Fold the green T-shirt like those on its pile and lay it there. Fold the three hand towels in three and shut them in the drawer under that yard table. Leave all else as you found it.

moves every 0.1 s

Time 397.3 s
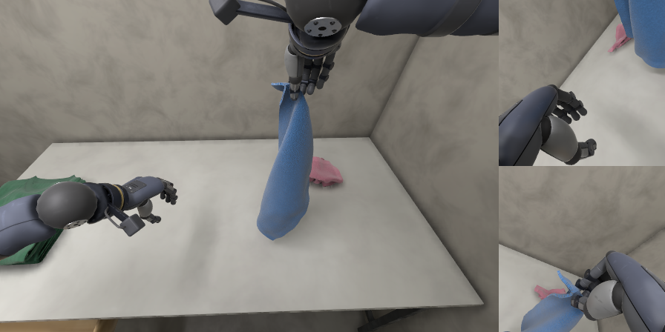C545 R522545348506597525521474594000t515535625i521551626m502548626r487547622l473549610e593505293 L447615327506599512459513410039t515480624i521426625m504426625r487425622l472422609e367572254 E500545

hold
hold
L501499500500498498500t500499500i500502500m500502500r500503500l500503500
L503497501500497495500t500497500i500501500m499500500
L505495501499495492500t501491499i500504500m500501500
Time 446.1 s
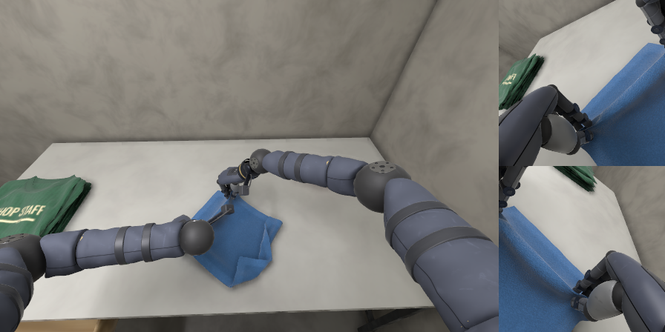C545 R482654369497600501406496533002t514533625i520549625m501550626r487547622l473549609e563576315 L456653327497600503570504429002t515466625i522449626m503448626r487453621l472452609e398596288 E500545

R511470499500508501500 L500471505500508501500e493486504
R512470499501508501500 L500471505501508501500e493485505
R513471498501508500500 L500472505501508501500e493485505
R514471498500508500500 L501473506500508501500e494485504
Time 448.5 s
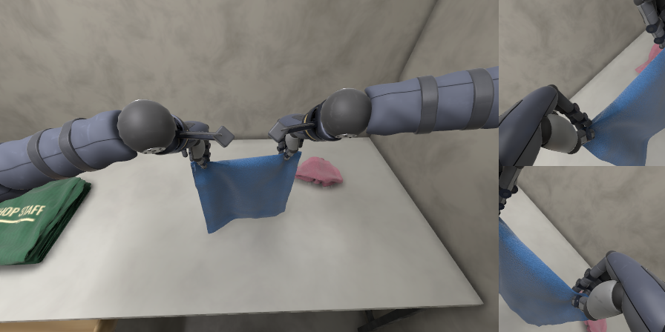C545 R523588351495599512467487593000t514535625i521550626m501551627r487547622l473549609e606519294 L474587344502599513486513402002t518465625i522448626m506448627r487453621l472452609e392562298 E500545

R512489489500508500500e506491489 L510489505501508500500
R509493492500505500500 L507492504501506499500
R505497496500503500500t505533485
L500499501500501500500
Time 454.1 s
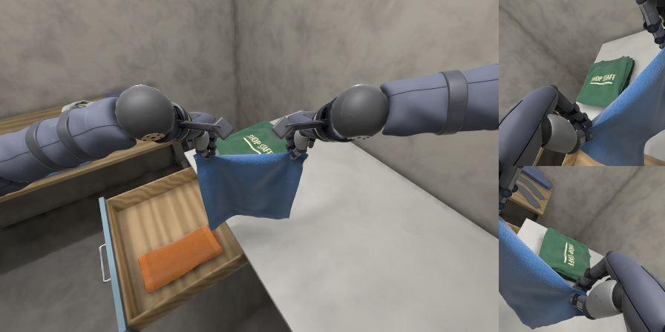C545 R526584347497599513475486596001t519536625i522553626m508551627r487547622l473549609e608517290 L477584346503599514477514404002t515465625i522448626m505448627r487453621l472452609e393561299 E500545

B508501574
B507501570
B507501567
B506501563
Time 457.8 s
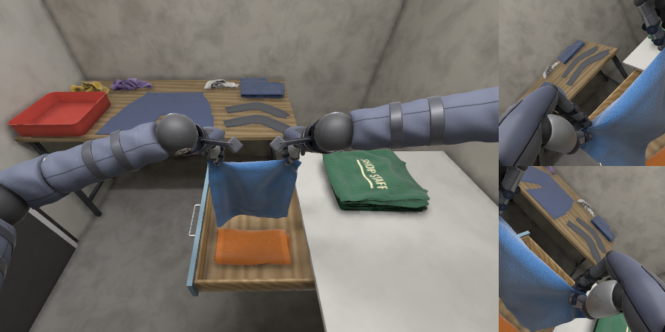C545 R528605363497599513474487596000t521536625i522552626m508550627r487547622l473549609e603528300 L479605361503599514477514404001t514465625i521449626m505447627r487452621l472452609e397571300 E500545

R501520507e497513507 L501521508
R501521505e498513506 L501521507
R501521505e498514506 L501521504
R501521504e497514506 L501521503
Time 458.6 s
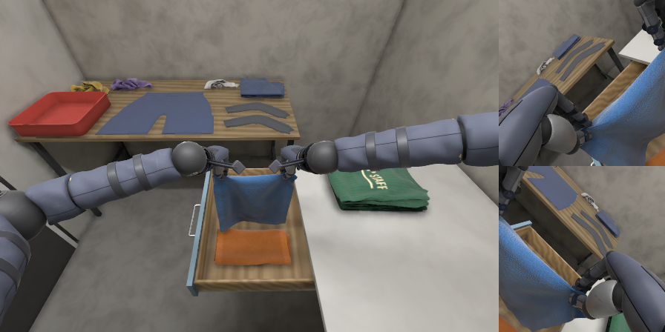C545 R528624366497599513474487596000t521536625i522552626m508550627r487547622l473549609e601540305 L479624365503599514477514404001t514465625i521449626m505447627r487452621l472452609e399580299 E500545

R500520498 L500521498
R500515490 L501516491e498506496
R501511483 L501511483e496504495
R501509480 L500508479500499500500
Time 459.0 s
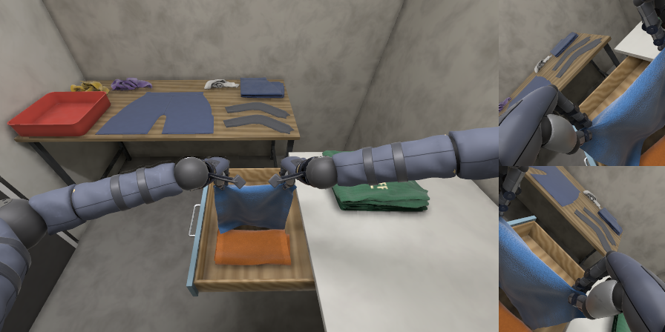C545 R529631361497599513474486596000t521536625i522552626m508550627r487547622l473549609e602546305 L480631360503599514477514404001t514465625i521449626m505447627r487452621l472452609e399583297 E500545

R500509479 L500509479
R500511480 L500511481499500500500
R500512482499500500500e504506498 L500512482
R500513483e502507499 L500513482499500500500
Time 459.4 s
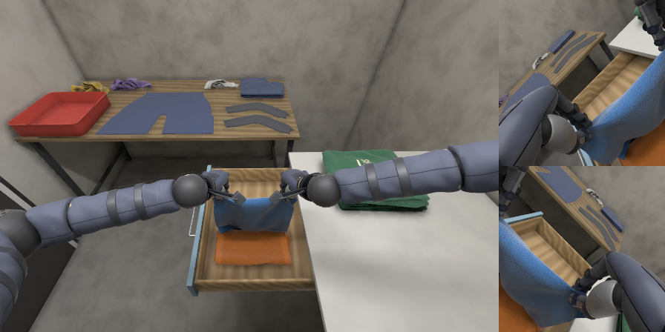C545 R529635353496599513474487596000t521536625i522552626m508550627r487547622l473549609e604550304 L480636352503599513478513403001t514465625i521449626m505447627r487452621l472452609e397587293 E500545

R500514483e503508499 L500514483499500500500
R500515483499500500500 L499514484499500500500
R500515483498500499500 L500515483499500501500
R500515484 L500515484499500501500
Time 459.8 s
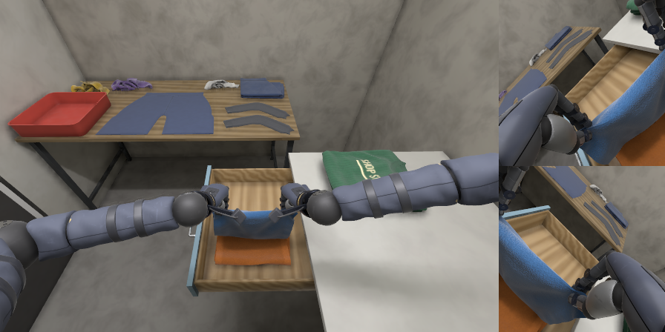C545 R529643345497599511474489596000t521536625i522552626m508550627r487547622l473549609e605555304 L480643344502599512478512403001t514465625i521449626m505447627r487452621l472452609e396591290 E500545

R500515485 L500515484498500500500
R500515484499499500500 L500515484
R500514483 L500515483
R500514483499500500500e505520494 L500515483499500501500e498506495
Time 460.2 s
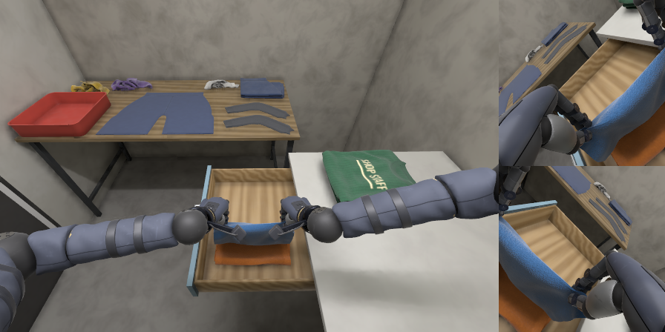C545 R529649338497599510474490596000t521536625i522552626m508550627r487547622l473549609e606561303 L480649337502599510478510403001t514465625i521449626m505447627r487452621l472452609e395594287 E500545

R500515483e504521494 L500515484e499505496
R500515484499500499500 L500514484499500500500
R500515484498500499500 L500515484
R500515484 L499515484499500500500
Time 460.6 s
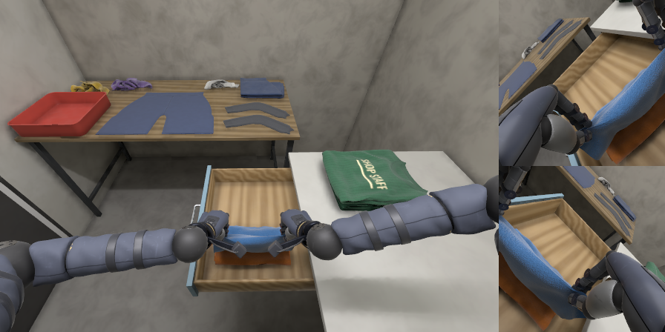C545 R529656331498600508474492596000t521536625i522552626m508550627r487547622l473549609e606568301 L480656330502600509478509403001t514465625i521449626m505448627r487452621l472452609e395597284 E500545

R500515484499500500500 L500515484
R500514485 L500514485499500501500
R500513487 L500512487
R500510490499500500500 L500510490499500500500
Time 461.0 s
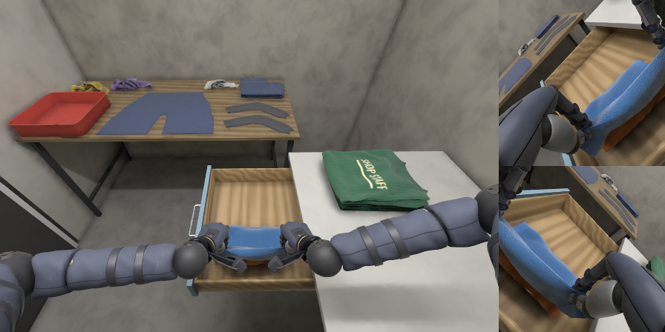C545 R529662324498600507474493596000t521536625i522552626m508550627r487547622l473549609e606574299 L480662323501600507478508403001t514465625i521449626m505448627r487452621l472452609e395601281 E500545

R500507493 L500507494
L500504497
L500501499
hold
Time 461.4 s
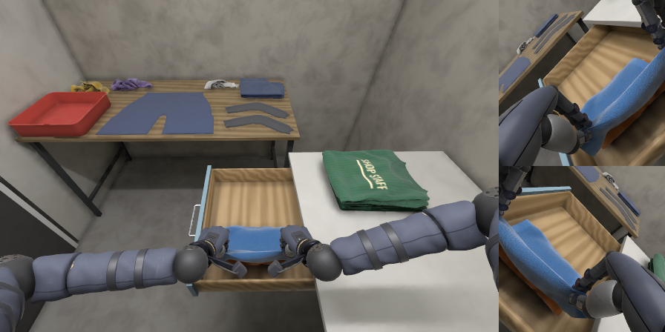C545 R529663323498600507474493596000t521536625i522552626m508550627r487547622l473549609e606576299 L480663322502600507478507403001t514465625i521449626m505448627r487452621l472452609e395602280 E500545

R500500500
hold
hold
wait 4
R500503501499500500500 L500502501499500500500
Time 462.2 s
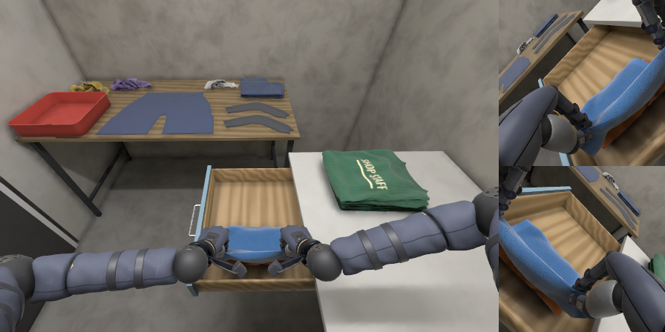C545 R529663323498600507474493596000t521536625i522552626m508550627r487547622l473549609e606576299 L480663322502600507478507403001t514465625i521449626m505448627r487452621l472452609e395602279 E500545

R500506503498500499500e496498504 L499505503498500500500
R500509505497500499500e493498506 L499508505497500501500
R499511507497500499500 L499511506496499501500
R499513508496499499500 L499513508495499501500e505498508
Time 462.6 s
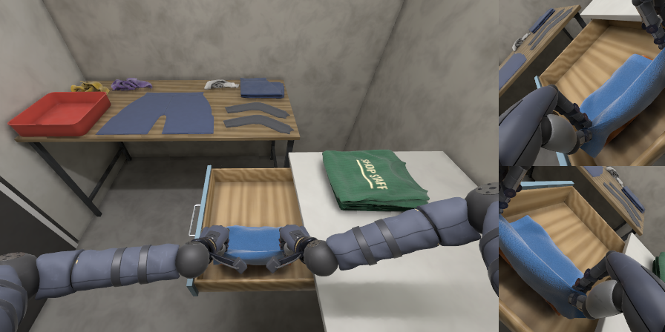C545 R529667325499600503474497597000t521536625i522552626m508550627r487547622l473549609e604575301 L480666324501600503478503402001t514465625i521449626m505448627r487452621l472452609e396602281 E500545

R499513509494499498500 L499514509494500501500
R499513511494500498500 L499514510494500502500
R498513511494500498500 L499513511494500502500
R499513512494500498500e491502505 L499512512494501502500
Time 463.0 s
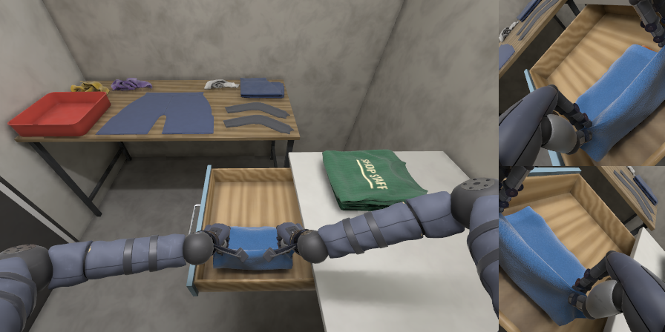C545 R528673329502600494473506596000t521535625i522552626m508550627r487547622l473549609e599575304 L479673328499600494478493403001t514465625i521449626m505448627r487453621l472452609e399601284 E500545

R499513513493500498500e492505503 L499512513494501501500
R499513513493499498500 L499512513493500501500
R499512513494499499500 L499512514493500502500
R500510514494499498500 L499511514494501502500
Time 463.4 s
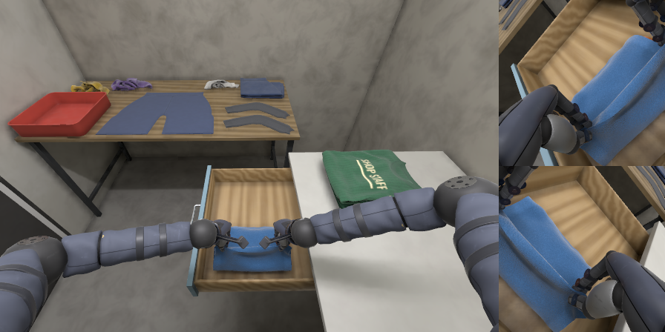C545 R527679335504599484473517595000t521535625i522552626m508550627r487547622l473549609e594577306 L479678334496599483478483404001t514465625i521449626m505448627r487453621l472452609e404601289 E500545

R500510514494499498500 L499511514494501502500
R499510515494500498500e486502506 L499511514494501502500
R499511515494500498500e487507504 L499510515494501502500
R499511514493499498500e486505504 L499510515493500502500
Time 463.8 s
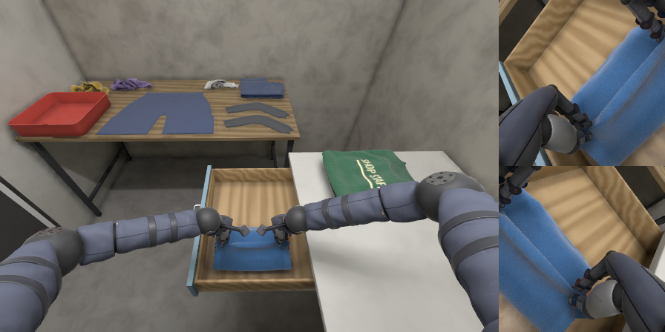C545 R527683341508596474473527593000t520535625i522552626m508550627r487547622l473549609e588578309 L478683340493596474477473406002t514465625i521449626m505448627r487453621l472452609e409600293 E500545

R500510515493499498500 L500510515493500501500
R500508516494499498500e485506503 L499509516494501501500
R500508516494499498500e487512500 L499508515494501502500
R500508516495499498500 L500507516494501502500
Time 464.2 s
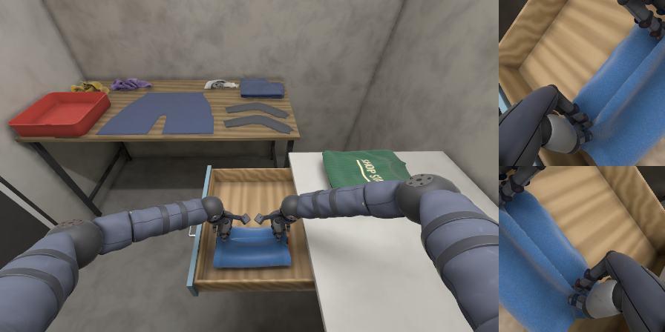C545 R527687347511593465473537589000t520535625i522551626m508549627r487547622l473549609e581581310 L478687346491593464477463410002t514466625i521450626m505448627r487453621l472452609e417600297 E500545

R500507516495499498500 L500507516495501502500
R500506515495499498500 L499506516496501502500
R500504514496499499500 L499504514496500502500
R500503511497500499500 L499503511497500501500
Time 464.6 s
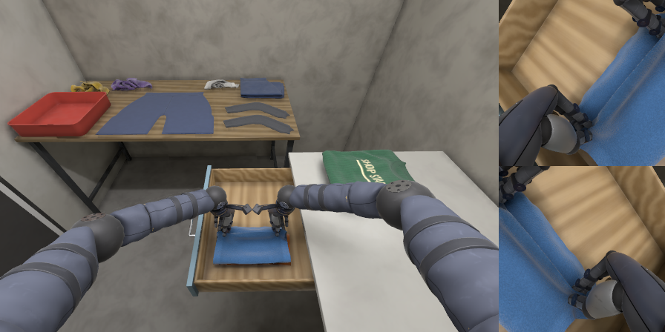C545 R527690354513590458472544585000t520535625i522551626m508549627r487547622l473549609e574586310 L478690353489590457477456413002t514466625i521450626m505448627r487453621l472452609e427600300 E500545

R500502507 L500502507
R500501503 L500501503
R501500501
L499500500
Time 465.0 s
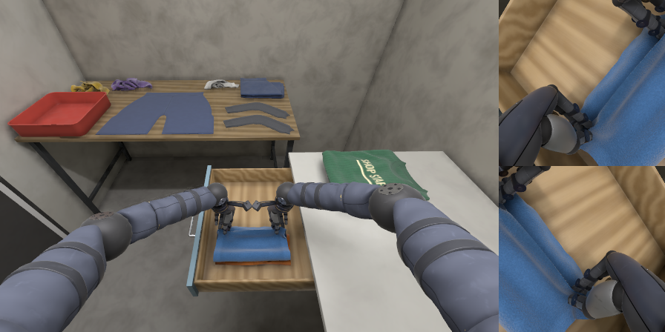C545 R526690356514589457473545585000t520535625i522551626m508549627r487547622l473549609e571587310 L478690355488589457477455414002t514466625i521450626m505448627r487453621l472452609e429600301 E500545

L499500500499500500500
hold
hold
R501499501499499500500 L499500501500501501500
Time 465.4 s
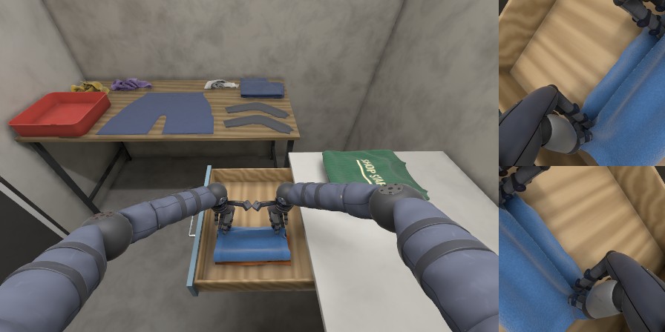C545 R527690356514589457473545585000t520535625i522551626m508549627r487547622l473549609e571587310 L478690355488589456477454414002t514466625i521450626m505448627r487453621l472452609e429600301 E500545

R501499502 L499500503
R501500503500499500500 L499500504500501500500
R501500504500498499500 L499499505500501500500
R500499505500498499500 L499499506500502501500
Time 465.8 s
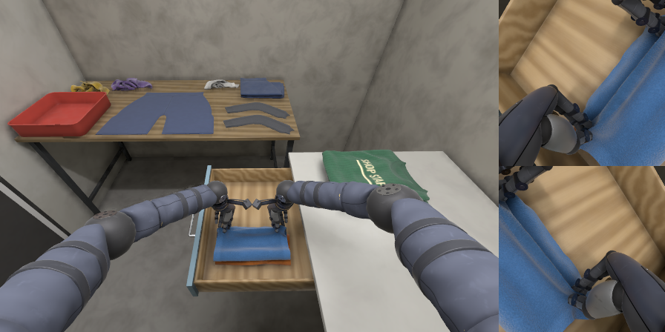C545 R527690357515589457471546584000t521535625i522551626m508549627r487547622l473549609e570587310 L478690356487589456475454415002t514466625i521450626m505448627r487453621l472452609e431600302 E500545

R501499505500498500500 L499499506501502501500
R501500503 L499500505
R501500502 L499500504500501500500
hold
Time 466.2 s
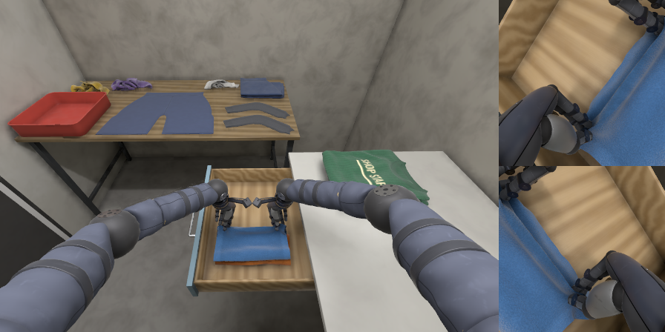C545 R527690359515589457470545584000t521535625i522551626m508549627r487547622l473549609e569588310 L478690358486589457474455415002t514466625i521450626m505448627r487453621l472452609e433600302 E500545

hold
R501500500
hold
Rt499533485i497480491 Lt505466485i497520491l500499500
R502500500t497521491i498492496m496498497r499509501l498508502 L499499500t503479492i499508496m499502497r499492502l498492502
R502499500t495497499i501514502m496516500r498523502l497522502 L498498500t501503498i500485502m499488499r499479502l497479503
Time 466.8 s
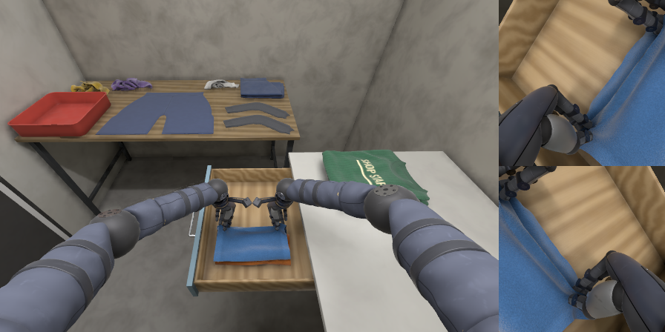C545 R527690359515589457470545584001t520536625i521553626m506550626r487552622l471553610e569588310 L478690358486589457473455415003t514466625i522450625m504447627r487449622l471447610e433600302 E500545

R502498500t495478500i500530501m499529500r499531501l499530501 L498497501t501521499i500473501m499470500r500471501l500467500
R502498500t495471500i499527498m499530499r500522499l501523499 L498498501t501526500i500468499m500474500r501473499
R500498500500499500500t498478500m499518499r502510498 L500498500t500521501i499478497m501485499r501485498
R499498500t500492499m499508499r501507499l502508498 L500498500t500508500m501494498r501492499l502494499
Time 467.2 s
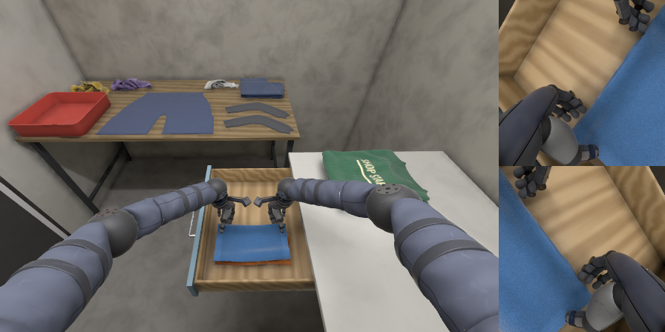C545 R528689359516589457469545584055t515511624i521581625m504581625r487578622l472580610e570587310 L477689358486589457474455415055t515489625i521419625m504420626r487419622l471417610e432599302 E500545

R499498500i500502500 L500498500
R500498500r500504500 L500498500t500499500m500498500
L500498500t500499500
R500498500 L500498500
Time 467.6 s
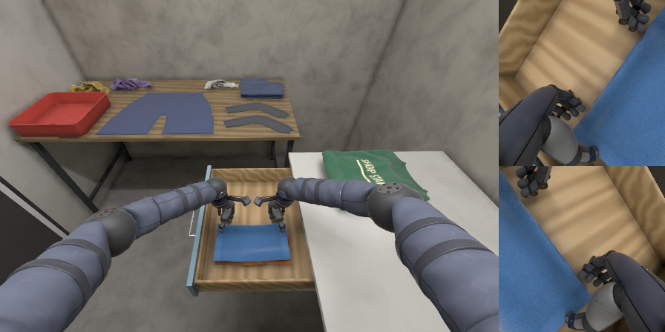C545 R528688359516589457469546584056t515511624i521583625m504582625r487582622l473585609e570587310 L477688359486589457474455415056t515489625i521417625m504418625r488417622l472415609e432599303 E500545

R500498500 L500498500
R501498500 L500498500
R500498500 L500498500
R500498500 L500498500
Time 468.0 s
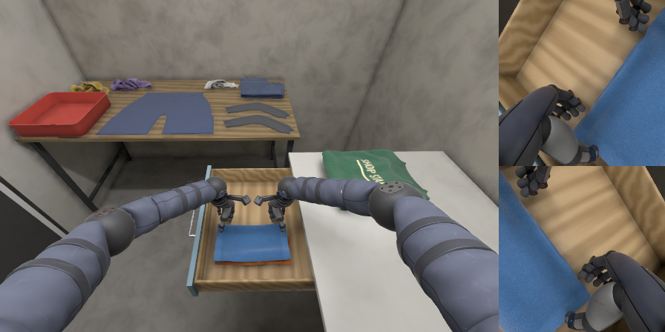C545 R528687359516589457469546584056t515511624i521583625m504582625r487582622l473585609e571586311 L477687359486589457474455415056t515489625i521417625m504418625r488417622l472415609e431599303 E500545

R500498500 L499498500
R501498501
R501498501 L500499500
L500498500
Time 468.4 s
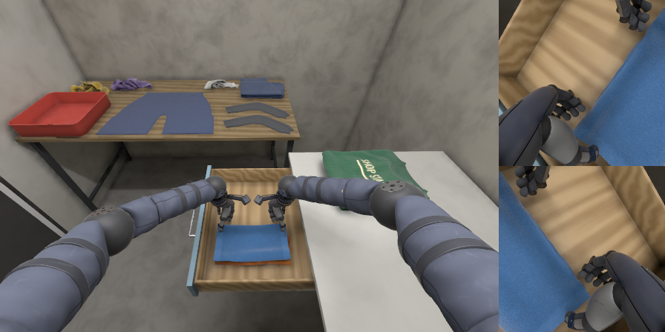C545 R528687359516589457469546584056t515511624i521583625m504582625r487582622l473585609e571586311 L477687359486589457474455415056t515489625i521417625m504418625r488417622l472415609e431598303 E500545

R500499500
hold
hold
hold
R500493500 L500493500501500500500t500495500i500505500m500505500r500505500l500504500e494494503
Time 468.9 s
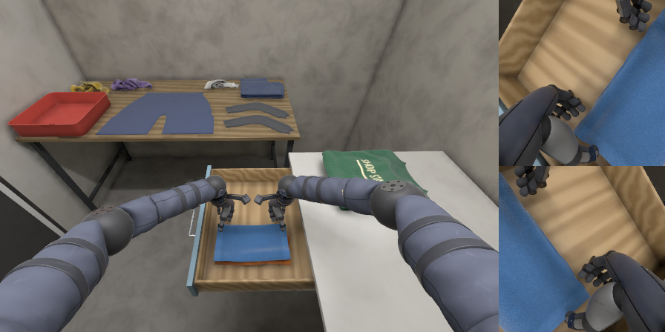C545 R528686359516589457469546584056t515511624i521583625m504582625r487583622l473585609e571586311 L477686359486589457474455415056t515489625i521417625m504418625r488417622l473415609e430598303 E500545

R500485499501501500500e509485504 L500485500502501500500
R500477499503501501500e515478505 L499477500502501499500t500495500i500505500m500505500r500505500
R499470499504501501500e518475504 L499471499503500498500t500496500i500505500m500504500r500504500l500503500
R500465498505502502500e524472501 L497465498505500498500i500502500m500501500l500504500
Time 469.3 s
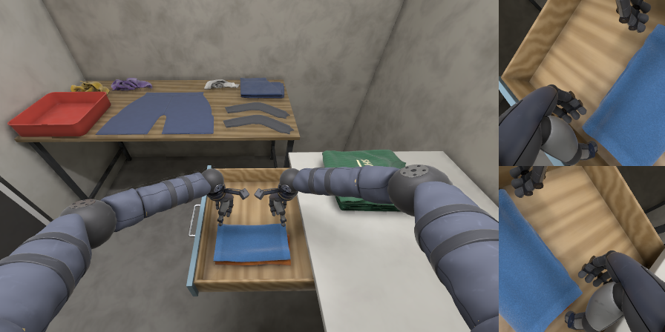C545 R528675359514591462470541586056t515511624i521583625m504582625r487583622l473585609e577577313 L476675359487591461472459413043t515483625i521424625m504424626r488423622l472420610e423593304 E500545

R501462495507503503500e526470500 L497462495507501498500t501488498i500506499m500504499
R502461491508503503500 L496461491509501497500t500497500i500501500m500501500
R502461487509503503500 L495462487509501497500t500491498i500505499m500504499
R502463484509504503500 L494463484509501497500t499505501i500499501m500499501
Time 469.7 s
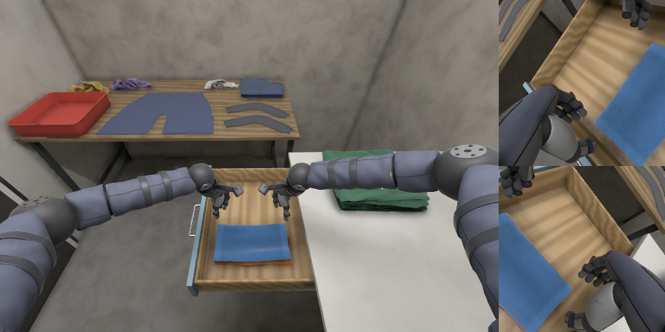C545 R528658355508596474473527592056t515511624i521583625m504582625r487583622l473585609e590564311 L475658355491596475470473409032t516475624i521428625m504427625r488424622l472423610e408587301 E500545

R502465484509504503500 L494464483509501496500m500499500
R504466484508504502500e523483489 L492465482508501496500
R506467485508505501500e521481489 L490466482508502497500
R511469486507506501500 L486467482508502497500
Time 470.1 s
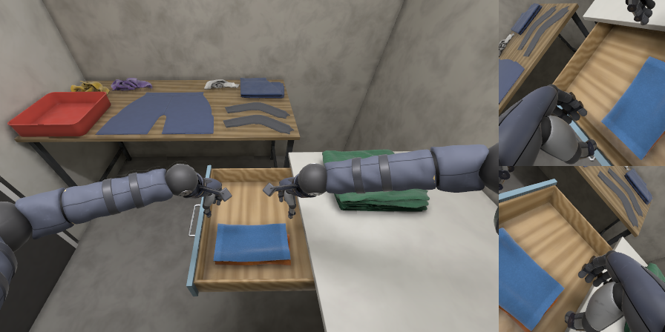C545 R531643349504599487479513597056t515511624i521583625m504582625r487583622l473585609e601556306 L471642347495599489466488407039t515481625i521426626m504425625r488424622l472423610e395582294 E500545

R516470486506506501500 L483468482507502497500
R521472486505505501500 L481470481506502497500e472483478
R526474487505505500500 L480472482506503497500
R529476488505505500500 L478475482506503498500
